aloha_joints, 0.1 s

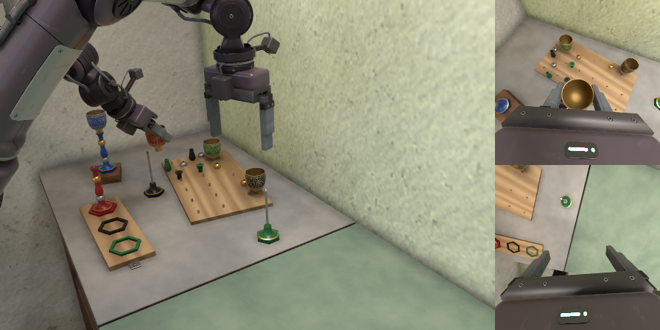R joints 147 28 -144 87 -75 49 132, 527 -263 1111, 0 0 -100, 0 -100 0, 110. L joints 113 34 -114 100 -56 -21 -30, 643 125 996, 68 -3 -74, -5 -100 0, 53. Torso joints 687. Base. Camera -41 -788 1406, 68 61 -42, 65 -76 -6
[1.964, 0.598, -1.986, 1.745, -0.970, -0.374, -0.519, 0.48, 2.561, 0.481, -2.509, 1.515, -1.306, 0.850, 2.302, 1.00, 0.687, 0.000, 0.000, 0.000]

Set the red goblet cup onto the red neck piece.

[2.009, 0.694, -1.963, 1.943, -1.100, -0.423, -0.362, 0.44, 2.561, 0.481, -2.509, 1.515, -1.306, 0.849, 2.302, 1.00, 0.687, 0.000, 0.000, 0.000]
